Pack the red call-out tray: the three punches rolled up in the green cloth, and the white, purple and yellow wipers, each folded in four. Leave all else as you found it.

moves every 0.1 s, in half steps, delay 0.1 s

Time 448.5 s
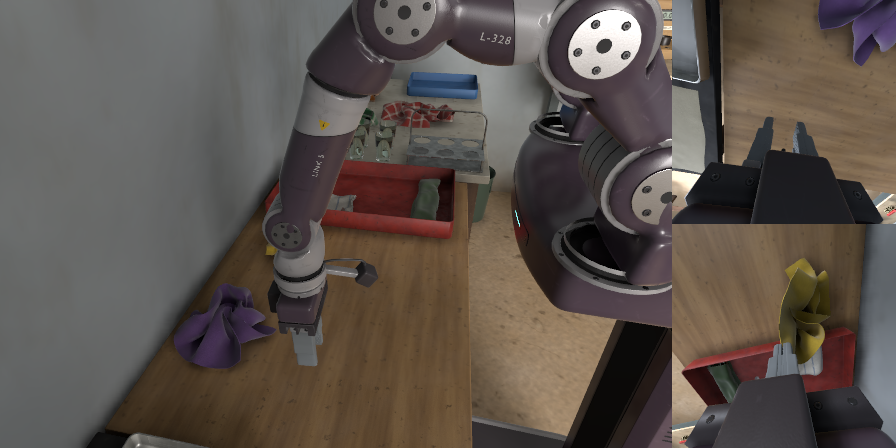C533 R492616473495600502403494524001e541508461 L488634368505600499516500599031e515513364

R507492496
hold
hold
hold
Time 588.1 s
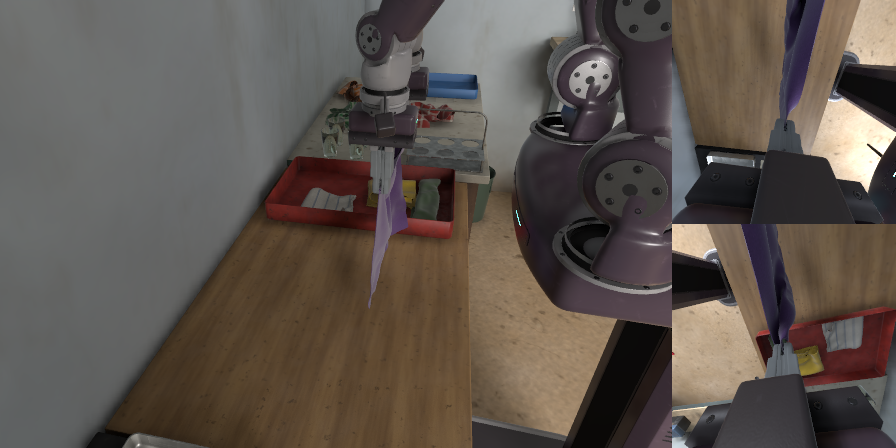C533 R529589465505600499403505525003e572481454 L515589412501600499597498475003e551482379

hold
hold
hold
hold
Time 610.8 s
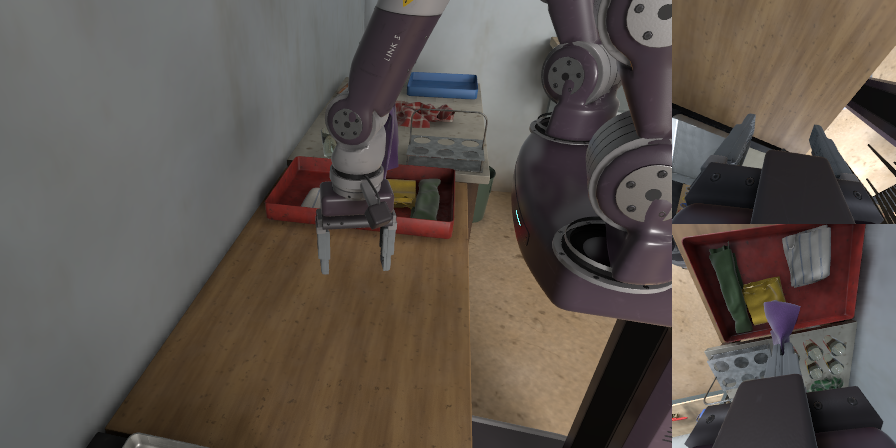C533 R530588534489599503402489518004e571492486 L504606384500600500600500509079e538489371

hold
hold
hold
hold
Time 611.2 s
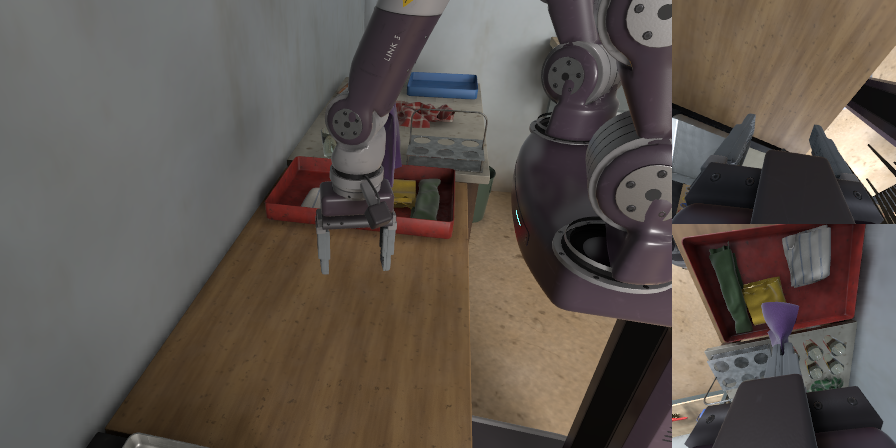C533 R530588534489599503402489518004e571492486 L504606384500600500600500509079e538489371

hold
hold
hold
hold
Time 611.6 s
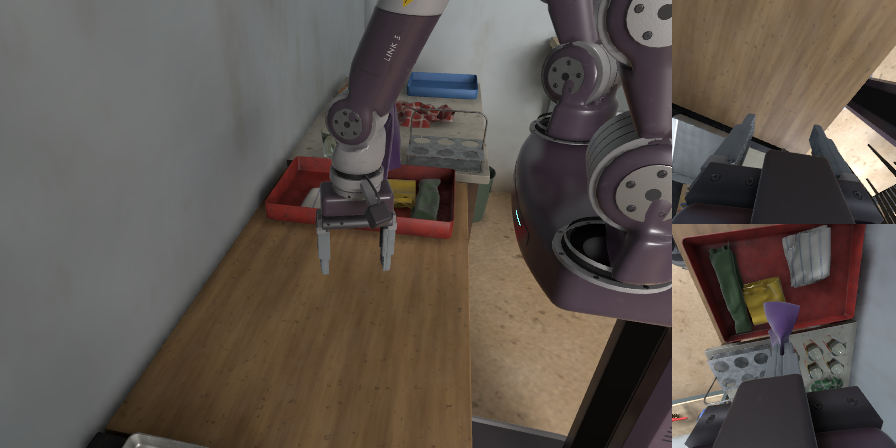C533 R530588534489599503402489518004e571492486 L504606384500600500600500509079e538489371

hold
hold
hold
hold
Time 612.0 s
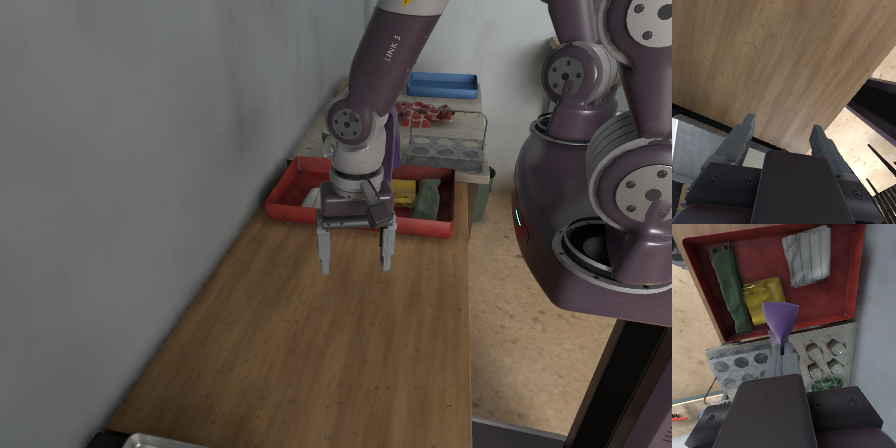C533 R530588534489599503402489518004e571492486 L504606384500600500600500509079e538489371

hold
hold
hold
R497500497
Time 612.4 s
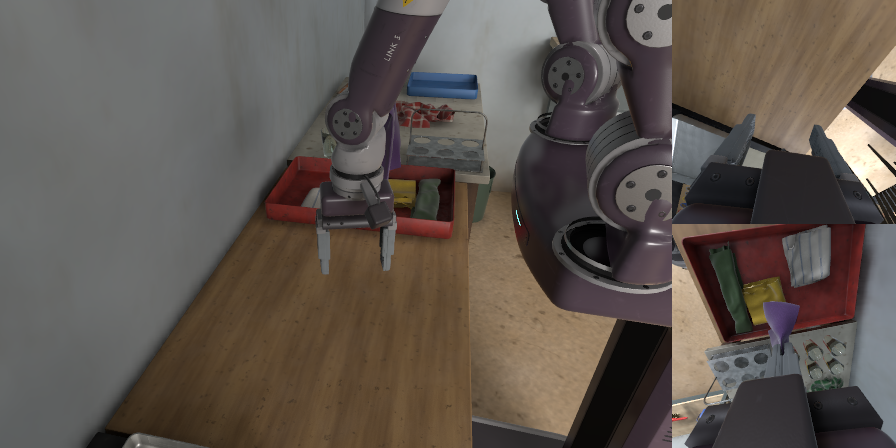C533 R530588534489599503402489518004e571492486 L504606384500600500600500509079e538489371

R491502498501498502500
R483506498
R476508496501500502500
R467510499501500504500
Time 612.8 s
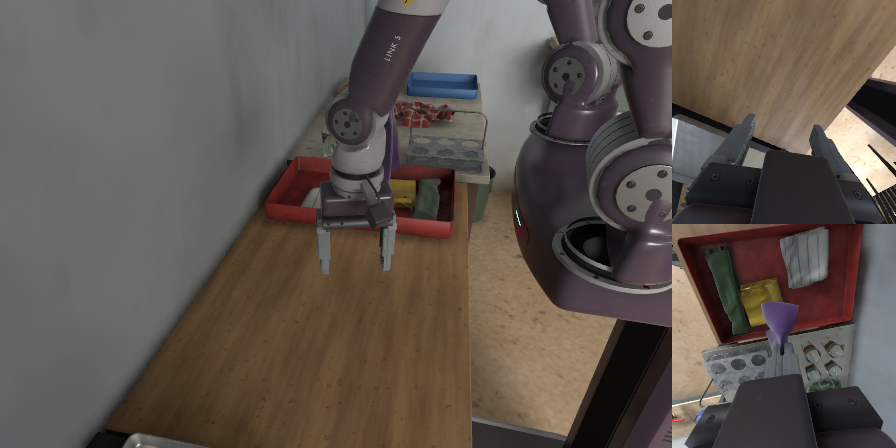C533 R527589534488599503402488518004e570493487 L504606384500600500600500509079e538489371

R461512500502500506500
R457514503502500508500
R455514504502500508500
R453512508503500510500
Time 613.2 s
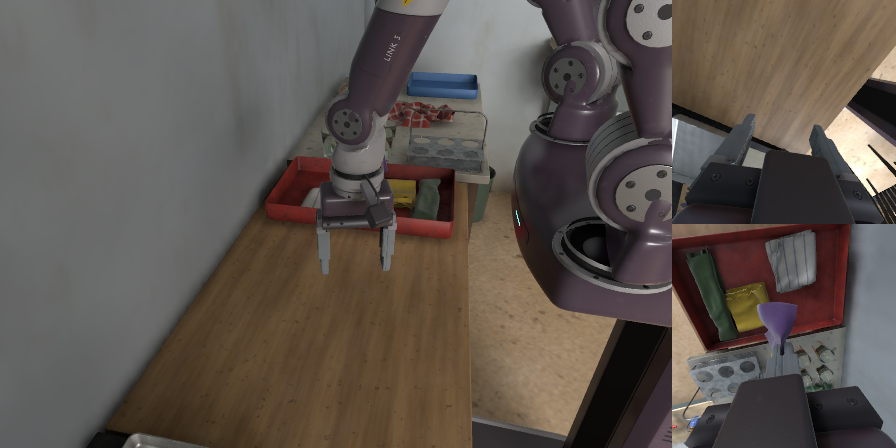C533 R519593535485599504403484518004e566497488 L504606384500600500600500509079e538489371

R449512509503500510500
R449514509503500510500
R449514511503500512500
R449514511503500512500
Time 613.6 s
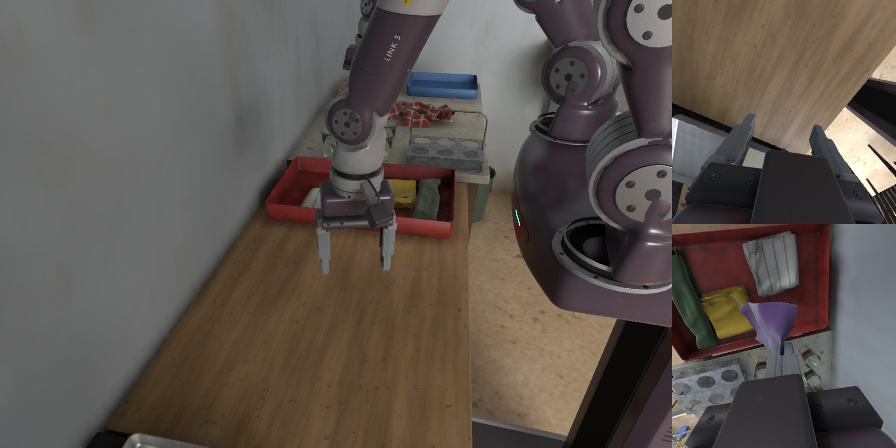C533 R509596537480598505404479518004e560503491 L504606384500600500600500509079e538489371

R451514509504500509500
R451516509504500509500
R453518510503500512500
R455522510503500512500
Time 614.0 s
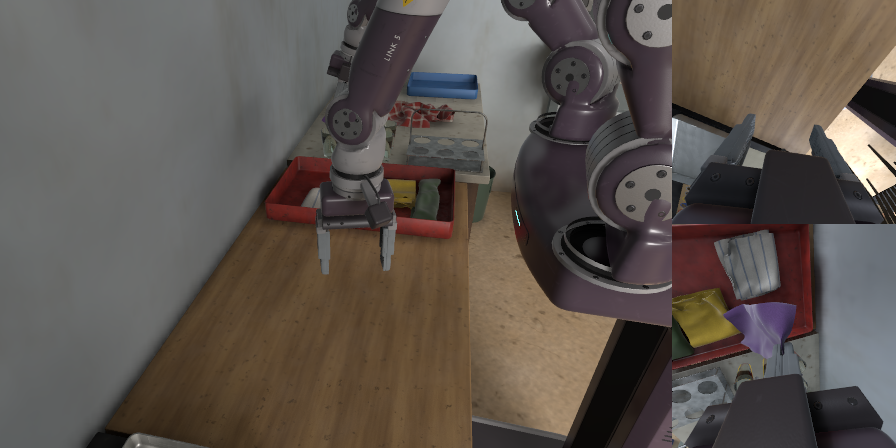C533 R496600540473596507406472517004e555509493 L504606384500600500600500509079e538489371

R457524509503498510500
R459528509503500510500
R461532508503500510500
R460532506504500509500
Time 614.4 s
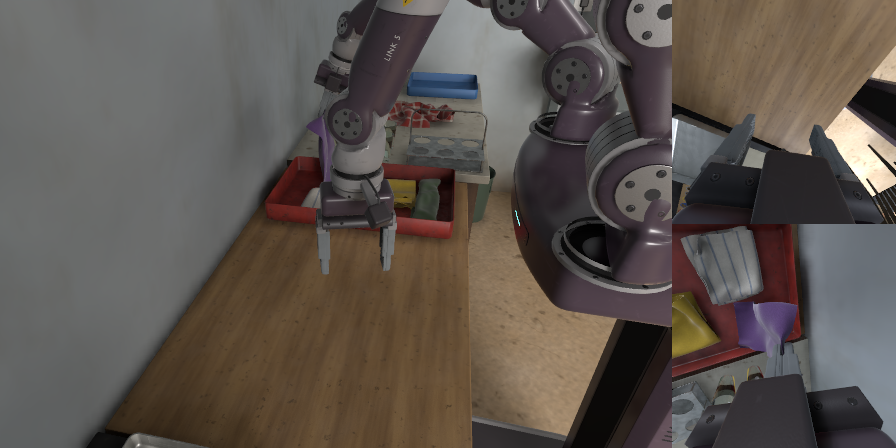C533 R487607542467594508408466517004e551517495 L504606384500600500600500509079e538489371

R460532506504500509500
R459530509503500510500
R461530508503500510500
R467528507502500508500
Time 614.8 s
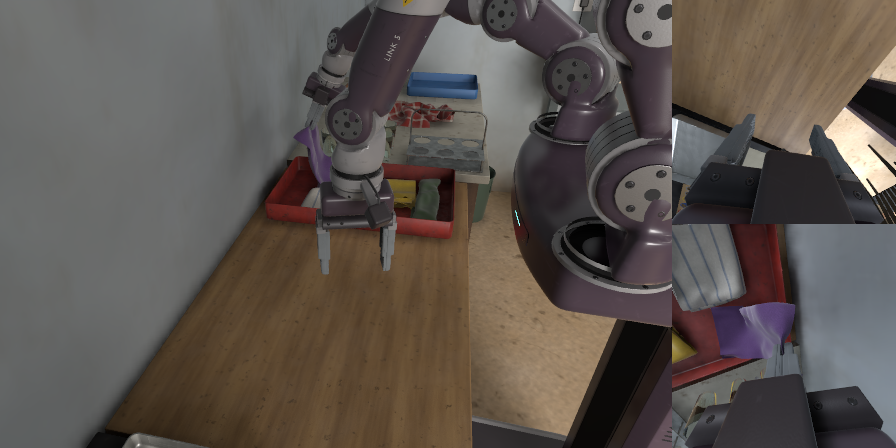C533 R478614544461592509410460516004e546528497 L504606384500600500600500509079e538489371

R470524506504500507500
R480516503
R488508501501500504500
R494502500
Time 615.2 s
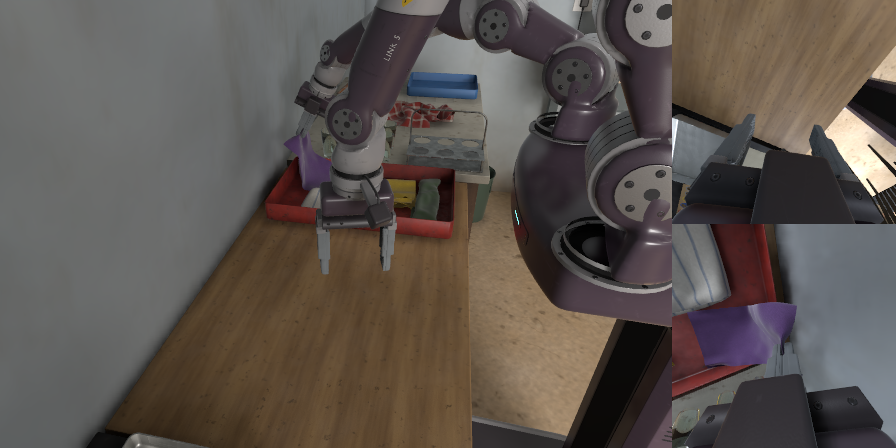C533 R472619545458590511411457515004e543536498 L504606384500600500600500509079e538489371

hold
hold
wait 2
R501500498
R501502498
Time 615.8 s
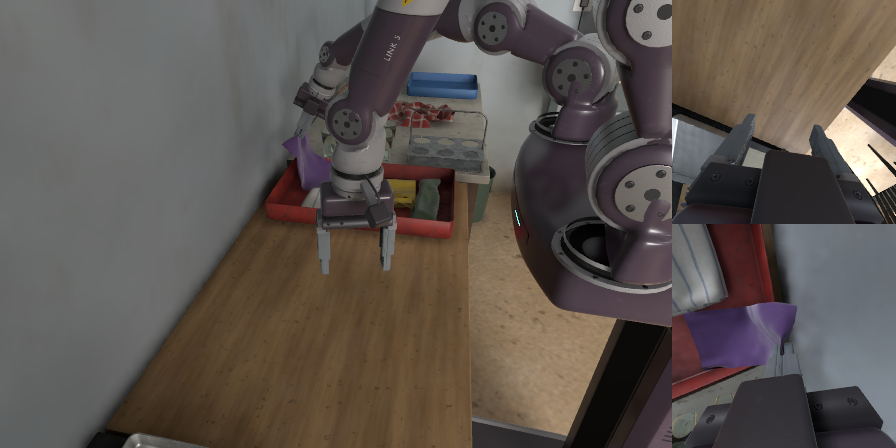C533 R471620546457590510411456516004e543538498 L504606384500600500600500509079e538489371

R500508500501502502500
R498512501
R496516501501502502500
R494518502501502502500
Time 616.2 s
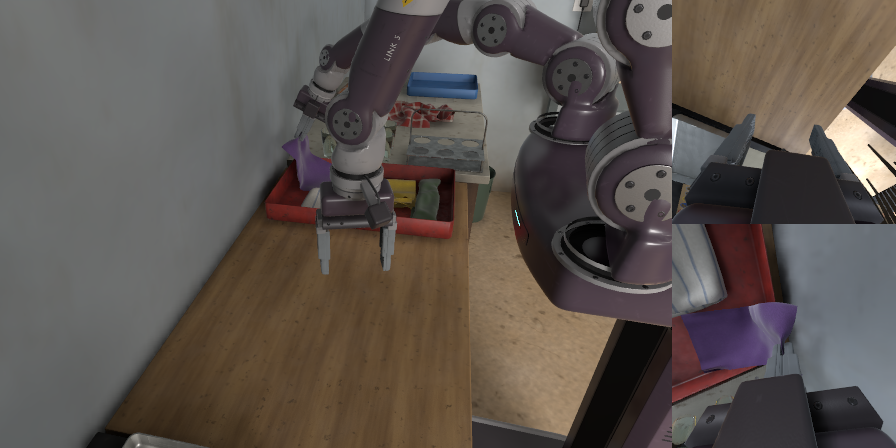C533 R471622546457590511412456516004e543540498 L504606384500600500600500509079e538489371

R496520501501504502500
R498518501
R504516501499502502500
R512514499498504501500
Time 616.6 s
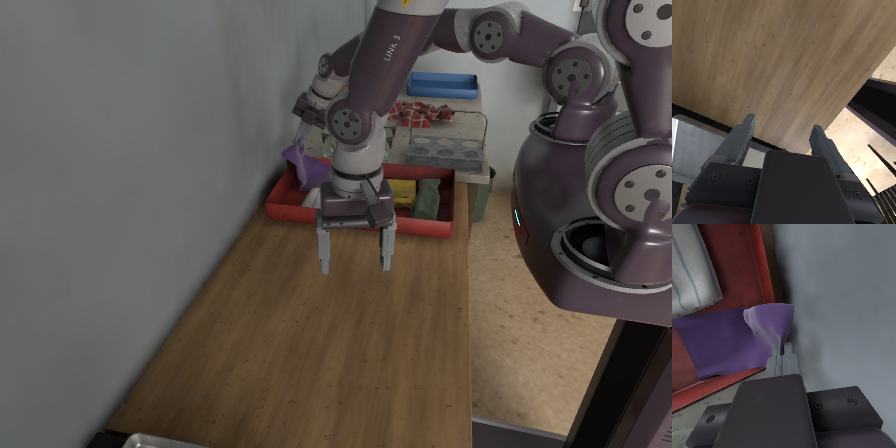C533 R470627547457589511412455518004e542545499 L504606384500600500600500509079e538489371

R520512499497504497500
R526510495498504494500
R530512494498504494500
R531512494497502495500
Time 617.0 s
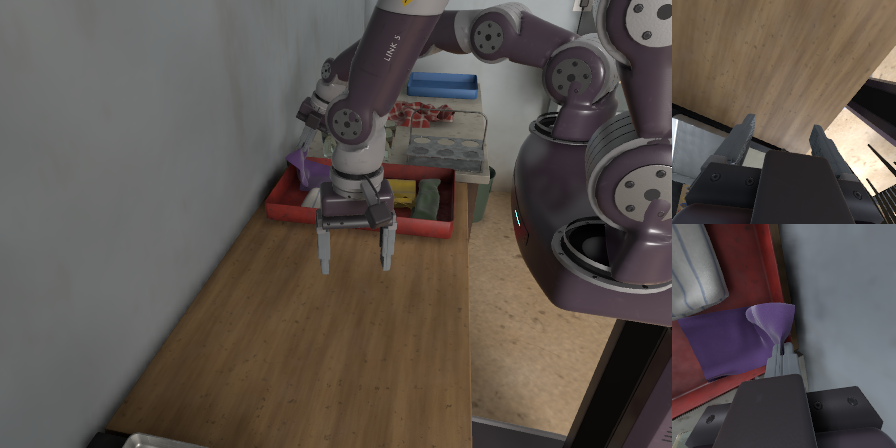C533 R473630547459590511412457521004e543545499 L504606384500600500600500509079e538489371

R534514495497502495500
R534518495498502492500
R533520493498502492500
R531520492498502494500
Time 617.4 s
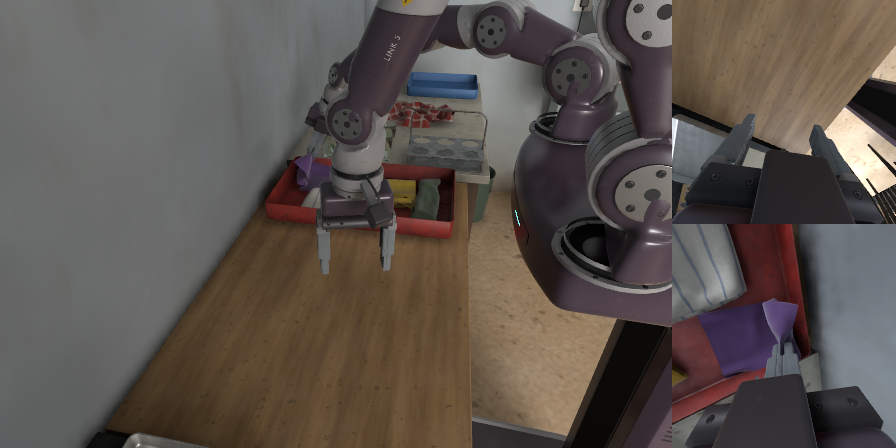C533 R480634546463592510411462524004e545544500 L504606384500600500600500509079e538489371

R531522492498502494500
R530522494498502492500
R530526494496502493500
R527526493497502495500
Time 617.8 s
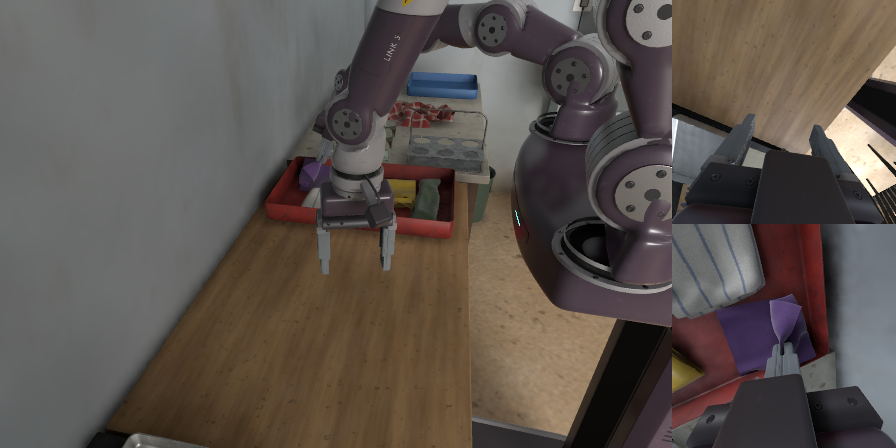C533 R486639545468594509409466526004e546544501 L504606384500600500600500509079e538489371

R525526493498502494500
R521524494
R517522495499500496500
R512518497
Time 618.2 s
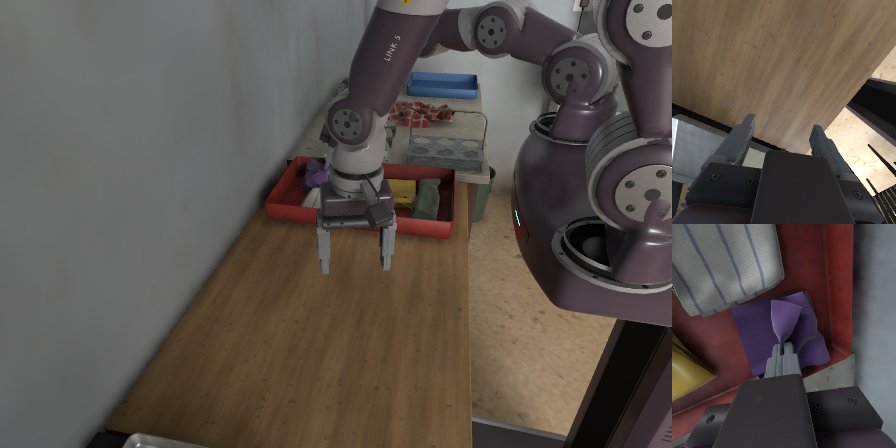C533 R491646544471596508408470527004e546547501 L504606384500600500600500509079e538489371

R508514498499500498500
R505508497
R503500497
hold
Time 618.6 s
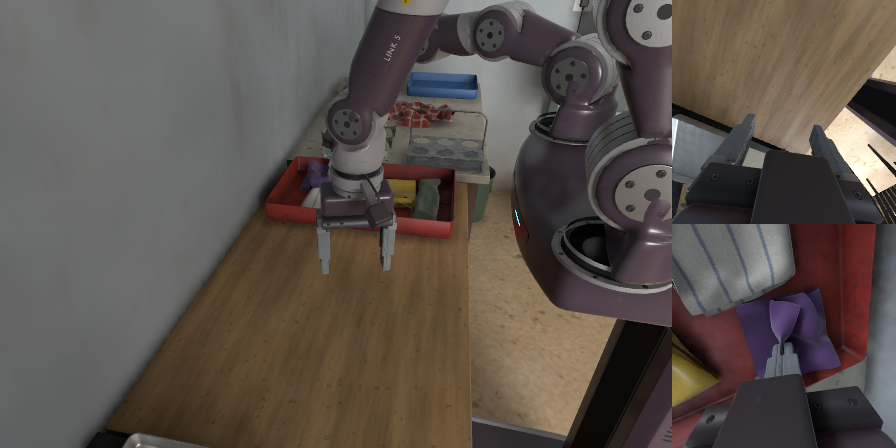C533 R493649544473596507408472527004e547549502 L504606384500600500600500509079e538489371

hold
hold
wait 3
R499492496
R497488497
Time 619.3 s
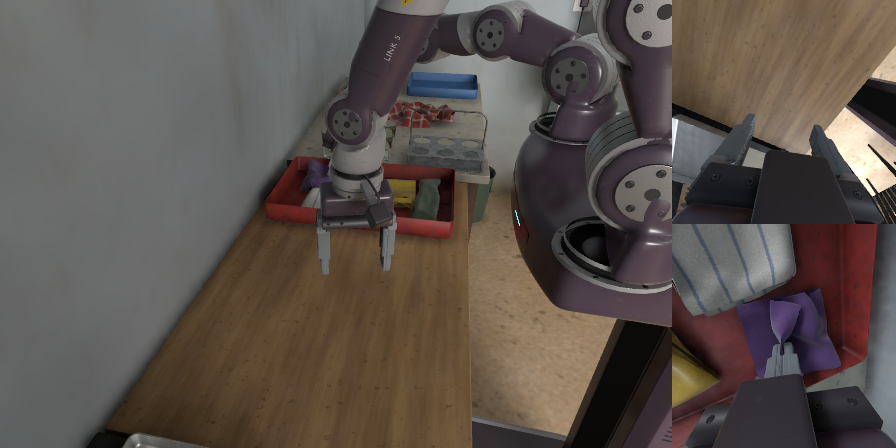C533 R493649544473596507408472527004e547549502 L504606384500600500600500509079e538489371

R495482497
R491476498
R487472497501500502500
R485468498501500504500
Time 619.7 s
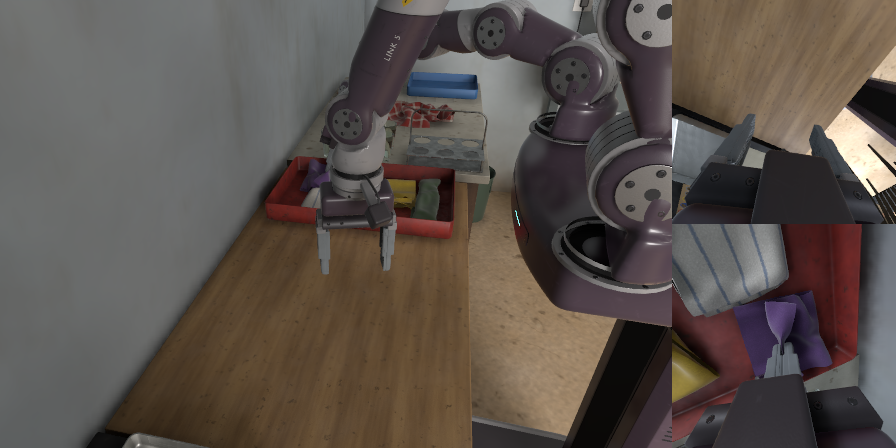C533 R491645544473596507408472527004e546547501 L504606384500600500600500509079e538489371

R483468498501500504500
R479466499503498505500
R477468498503498505500
R473468499502498508500
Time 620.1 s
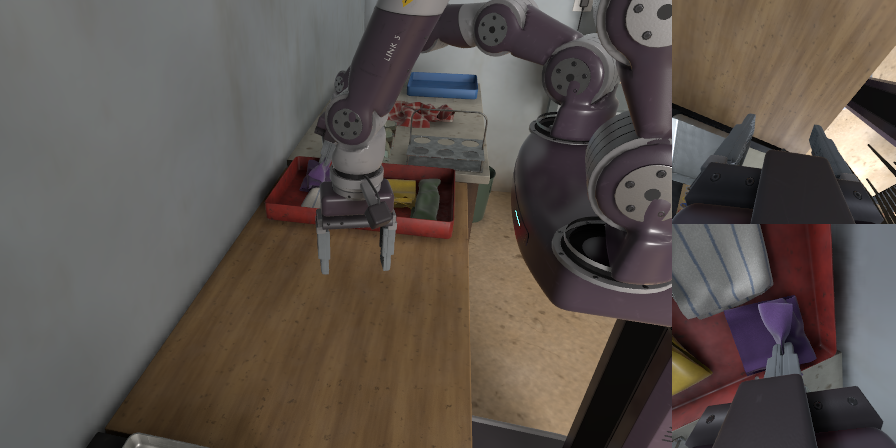C533 R487639544470595508409468526004e545544500 L504606384500600500600500509079e538489371

R471470499502496508500
R468474498504496509500
R467478499504496509500
R467478500505496511500
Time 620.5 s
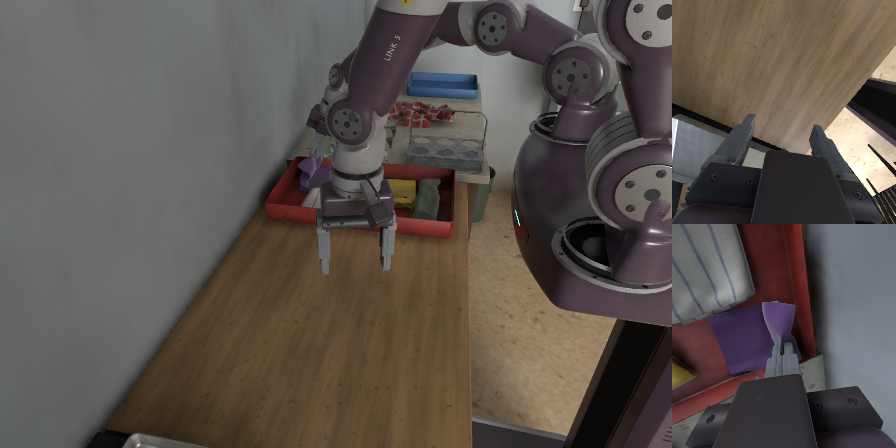C533 R480634544464593510410463523004e544542499 L504606384500600500600500509079e538489371

R467482499505498511500
R467486499505498511500
R467492499504496509500
R471500499502496508500
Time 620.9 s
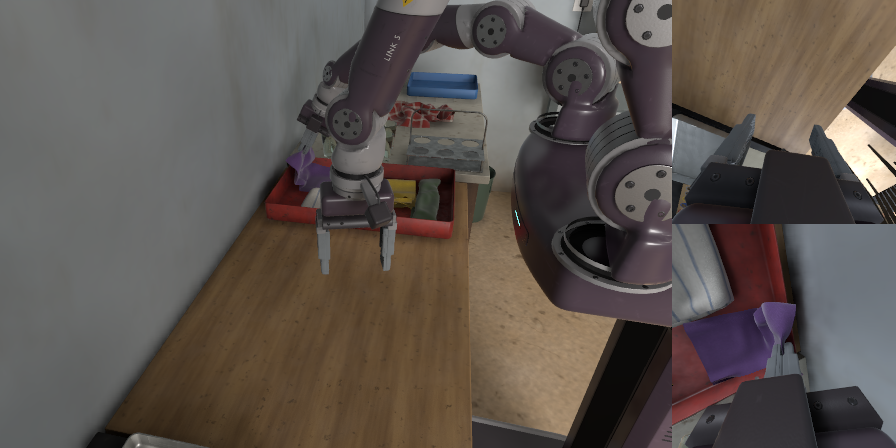C533 R473631544458590512412456520004e543543498 L504606384500600500600500509079e538489371

R473506501502498508500
R477510500504500507500
R483512498503500505500
R487514497502498506500
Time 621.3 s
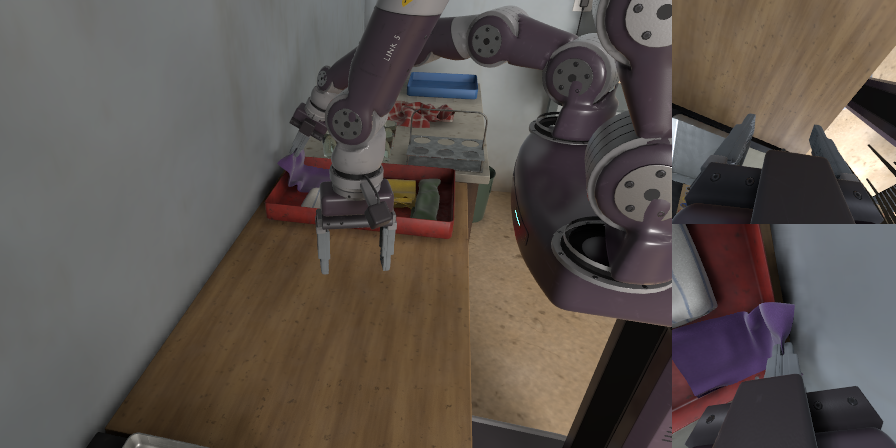C533 R467633544453587513414452518004e541549498 L504606384500600500600500509079e538489371

R493516496
R498516499501500504500
R499514498
R499512498
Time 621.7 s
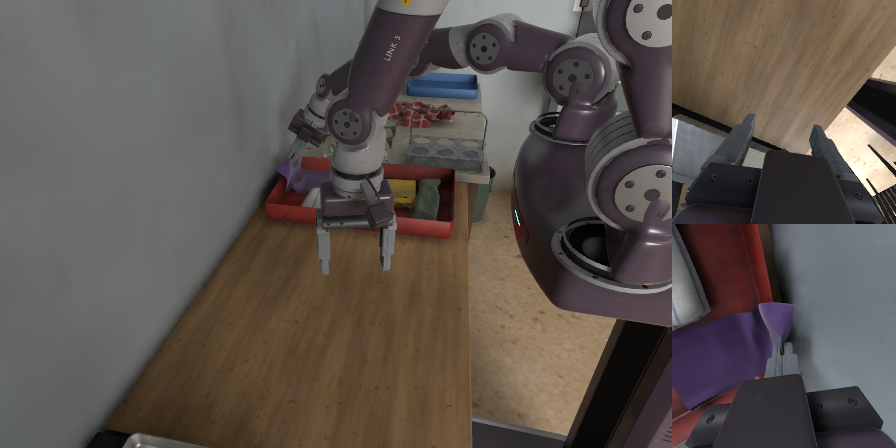C533 R465636544451586512415450517004e541555497 L504606384500600500600500509079e538489371

R499510498502500501500
R501504498
hold
R501498498
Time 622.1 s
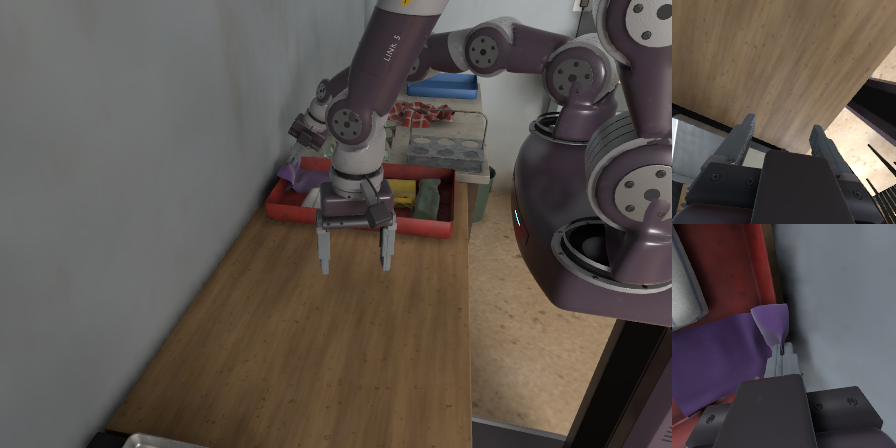C533 R465639544451586513416449516004e541557497 L504606384500600500600500509079e538489371

R501498498
hold
hold
R501494498
R503490497
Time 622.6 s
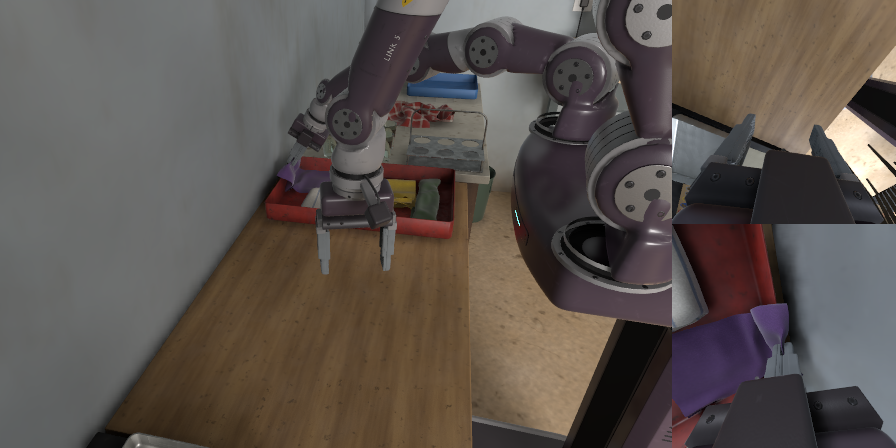C533 R465639544451586513416449516004e541558497 L504606384500600500600500509079e538489371

R506486498500500500500
R506482498499500498500
R506478498
R506474498499500498500
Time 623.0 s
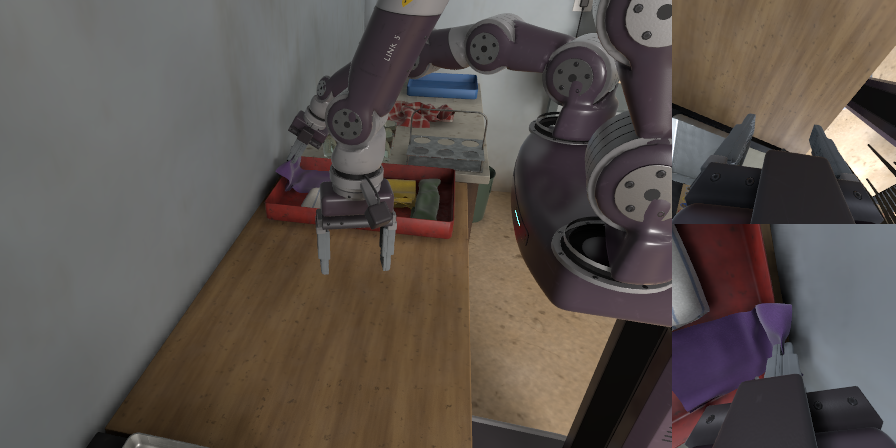C533 R465637544451586513415449517004e541555497 L504606384500600500600500509079e538489371

R508474498499500496500
R510478497
R514482498497500497500
R520488497497500495500
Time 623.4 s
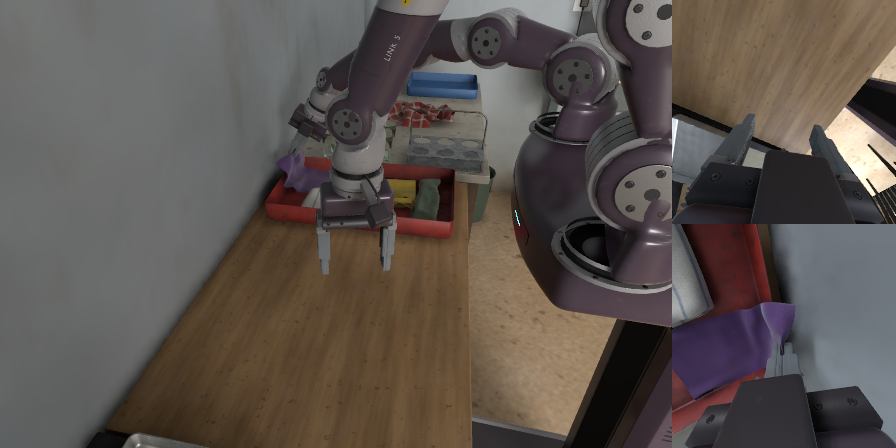C533 R466632545453587513414451517004e541550497 L504606384500600500600500509079e538489371

R526494497498500494500
R530500496498502494500
R532506498496502493500
R534508497496502493500
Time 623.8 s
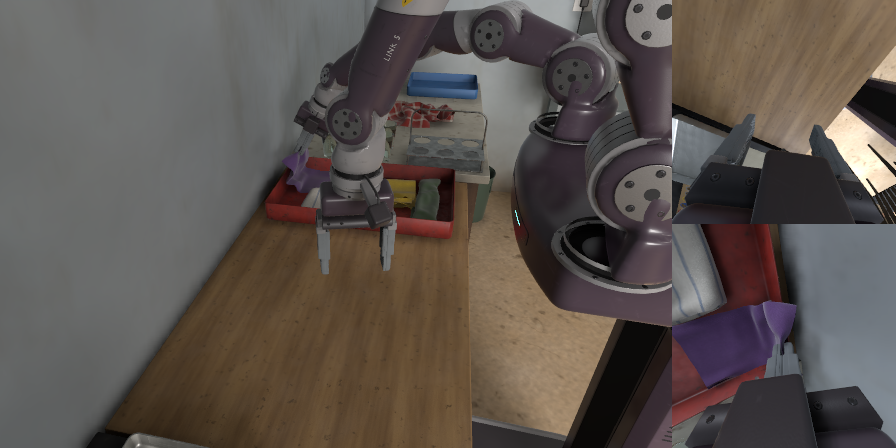C533 R471632544456589511413455518004e542546498 L504606384500600500600500509079e538489371

R536512495498502492500
R533516493497500490500
R533518493497500490500
R533520493498502492500
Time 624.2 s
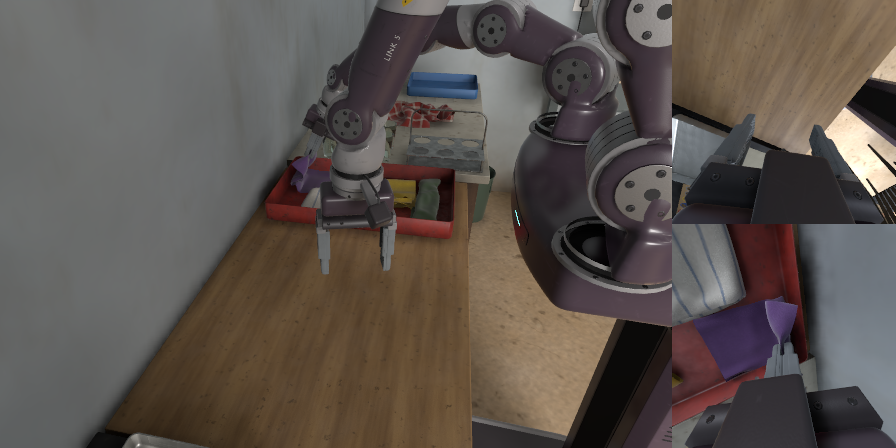C533 R478635544462592509410461520004e544544499 L504606384500600500600500509079e538489371

R533520493498502492500
R531520494498502492500
R530522494498502492500
R528522495498502492500
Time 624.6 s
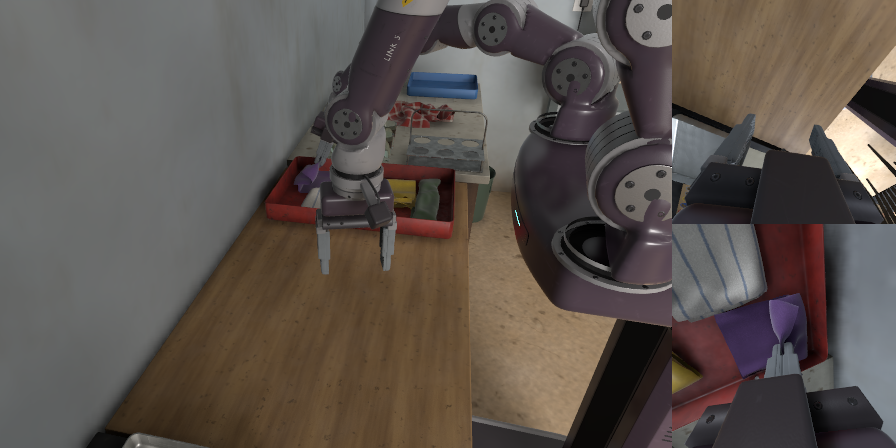C533 R484639543467594508409466522004e545544500 L504606384500600500600500509079e538489371

R527524493498502494500
R523524494499502496500
R519522495499500496500
R515518496499500496500
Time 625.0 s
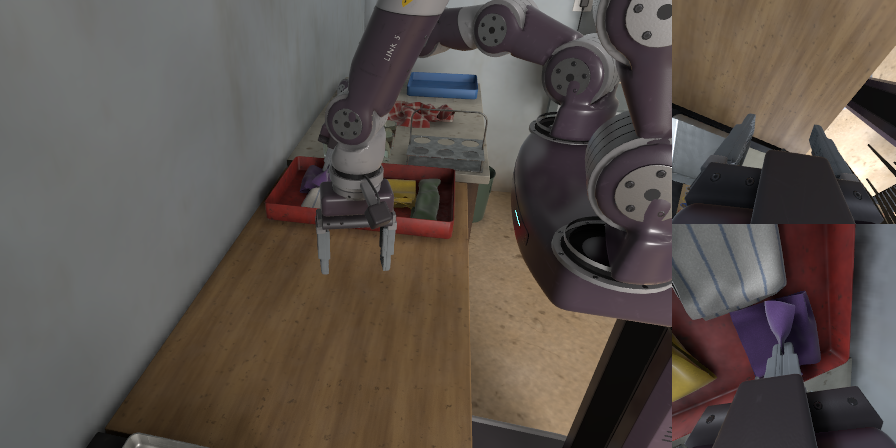C533 R490645542471596507408470524003e546546500 L504606384500600500600500509079e538489371

R511512495
R505506497
hold
hold
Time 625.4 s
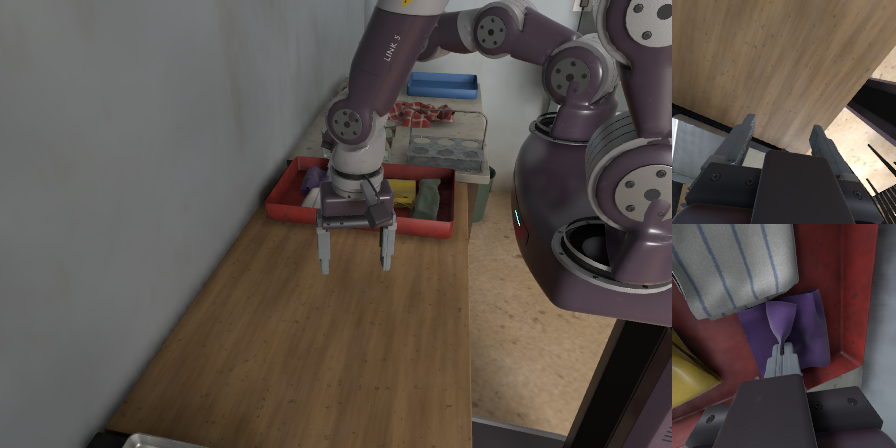C533 R493649542473596507407472524004e546548501 L504606384500600500600500509079e538489371

hold
R501496498500500500514
R501496498500500500504
R501496498500500500509
hold
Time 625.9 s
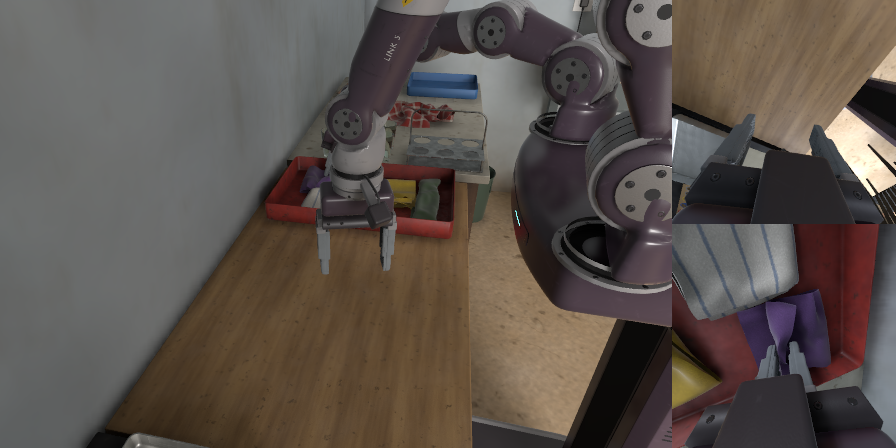C533 R493649542473596507407472524016e546548501 L504606384500600500600500509079e538489371

hold
hold
R502496499500500500521
hold
